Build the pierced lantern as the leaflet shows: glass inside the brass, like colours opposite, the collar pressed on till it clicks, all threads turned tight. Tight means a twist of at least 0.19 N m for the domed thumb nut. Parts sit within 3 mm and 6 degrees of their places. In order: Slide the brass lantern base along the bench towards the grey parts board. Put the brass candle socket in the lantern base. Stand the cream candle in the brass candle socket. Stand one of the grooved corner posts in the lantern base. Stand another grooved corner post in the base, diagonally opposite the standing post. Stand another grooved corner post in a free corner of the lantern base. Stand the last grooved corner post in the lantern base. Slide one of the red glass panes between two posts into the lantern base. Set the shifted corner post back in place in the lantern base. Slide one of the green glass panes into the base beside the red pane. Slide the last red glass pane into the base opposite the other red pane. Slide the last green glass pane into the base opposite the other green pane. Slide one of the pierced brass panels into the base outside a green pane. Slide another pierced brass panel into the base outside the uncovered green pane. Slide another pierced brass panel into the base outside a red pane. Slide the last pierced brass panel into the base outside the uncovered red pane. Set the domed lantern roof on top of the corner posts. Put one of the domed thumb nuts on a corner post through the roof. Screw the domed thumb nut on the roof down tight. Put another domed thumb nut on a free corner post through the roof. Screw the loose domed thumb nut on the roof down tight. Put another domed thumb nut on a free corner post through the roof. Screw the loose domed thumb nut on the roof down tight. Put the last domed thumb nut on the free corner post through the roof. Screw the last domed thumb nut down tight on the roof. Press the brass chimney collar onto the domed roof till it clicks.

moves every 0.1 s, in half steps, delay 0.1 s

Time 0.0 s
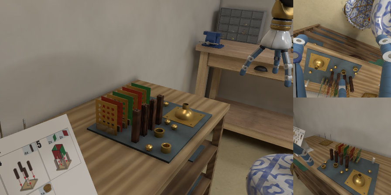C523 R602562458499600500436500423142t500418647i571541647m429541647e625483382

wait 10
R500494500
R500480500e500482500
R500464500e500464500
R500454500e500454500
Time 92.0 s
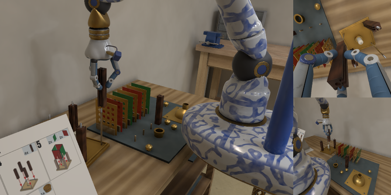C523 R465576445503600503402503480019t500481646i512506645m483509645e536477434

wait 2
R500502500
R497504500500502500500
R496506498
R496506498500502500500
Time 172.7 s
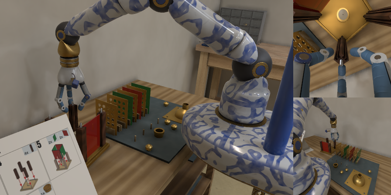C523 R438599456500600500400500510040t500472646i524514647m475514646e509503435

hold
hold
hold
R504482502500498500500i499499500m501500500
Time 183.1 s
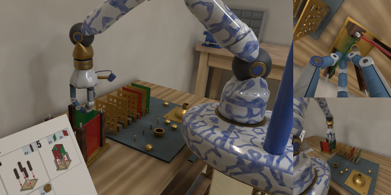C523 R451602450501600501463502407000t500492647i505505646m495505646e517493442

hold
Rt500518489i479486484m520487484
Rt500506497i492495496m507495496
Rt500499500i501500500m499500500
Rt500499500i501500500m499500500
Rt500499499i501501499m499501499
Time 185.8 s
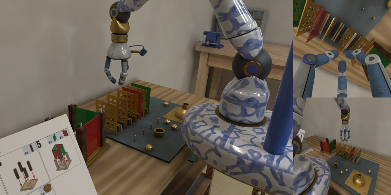C523 R476587491500600500452500412018t500483647i514509646m486509646e535480456

R546522570500506500500
R532520549
R519516531502502499500
R508510514
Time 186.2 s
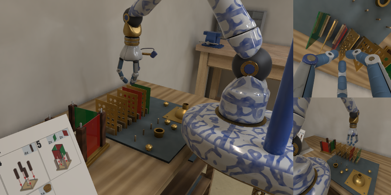C523 R486592506499600500448499414018t500483647i514509646m486509646e537482463

hold
R500500500
hold
R500502500
R500512500
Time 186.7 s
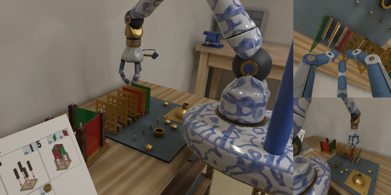C523 R487593508500600500448500415018t500483647i514509646m486509646e536482464

R501522502
R500532503498500501500
R498538501
R500534500
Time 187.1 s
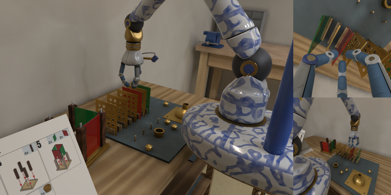C523 R487599508500600500448500415018t500483647i514509646m486509646e534485467

R502524499
R502512499
hold
hold
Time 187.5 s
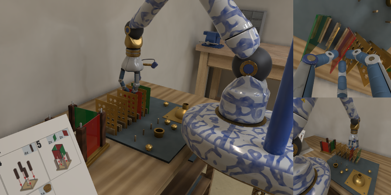C523 R487603508500600500448500415018t500483647i514509646m486509646e532486468

hold
Rt500505500i497498500m503498500
hold
Rt500505500i497498500m504498500
Rt500505500i497498500m504498500
Rt500505500i497498500m504498500
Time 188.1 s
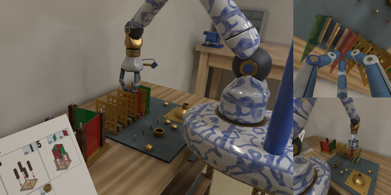C523 R487603508499600500448500415009t500488647i511507646m489507646e532486468

Rt500501500i496498500m504497500
Ri496497500m499499500
Ri496497500
Ri495496499
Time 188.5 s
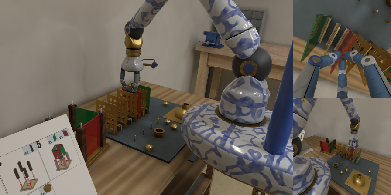C523 R487603508499600500448500415005t500489647i508506647m491506647e532486468

Rt500506497i494496496m507496497
Rt500516492i484490488m518490489
Rt500523486i477485480m526485481
Rt500524485i475484478m526484478
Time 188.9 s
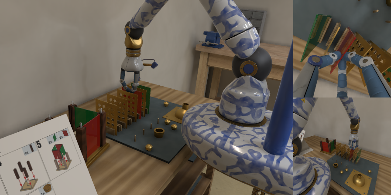C523 R487603508500600500448500415000t500491647i505504646m493505646e532486468

hold
hold
R500480500
R500460500i475484478
R500436500
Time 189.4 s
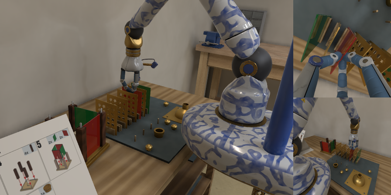C523 R487600508499600500448500415000t500491646i505504646m494504645e534484467

R500418500
R500404500e533470471
R499398498500502500500
R492396491502506499500
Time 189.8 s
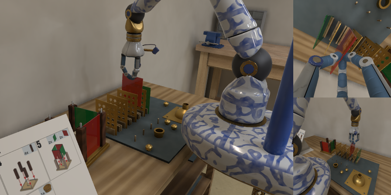C523 R487583508499600500448500415000t500491646i505504646m494504645e541478461

R484400480502512499500
R467414460503524500500
R454434442504534502500
R442458428506542501500
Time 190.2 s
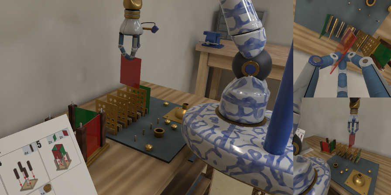C523 R483565503499600502440501420000t500491646i505504646m494504645e545475456

R434478422506546501500
R433494420505548503500
R433502417505548503500
R433502417505548503500
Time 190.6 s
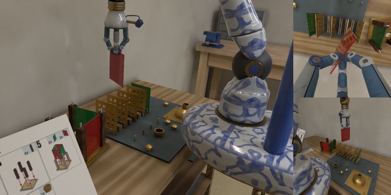C523 R468559485499600507415503448000t500491646i505504646m494504645e540476448

R431502417507548502500
R432502419507548502500
R432502419507548505500
R431502417507550505500e445542454
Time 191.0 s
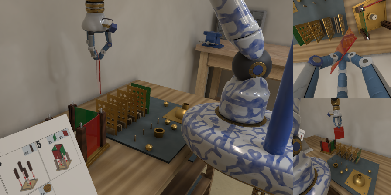C523 R454559467502599512402504481000t500491646i505504646m494504645e529482440

R433504417505550503500e441552452
R432504416505548503500
R433502420507546502500
R439504428505544503500
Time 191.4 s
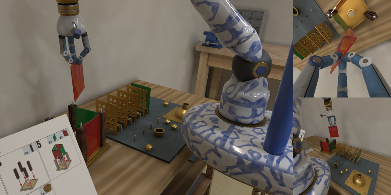C523 R440560449505599515401502517000t500491646i505504646m494504645e515496431

R449510441505536503500
R471518464503522503500
R487526487
R499516498
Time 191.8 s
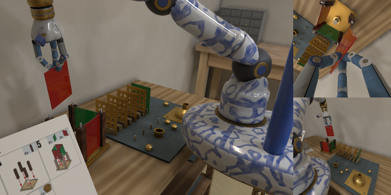C523 R431563439507598517408500538000t500491646i505504646m494504645e508507428

R501506502
hold
hold
hold
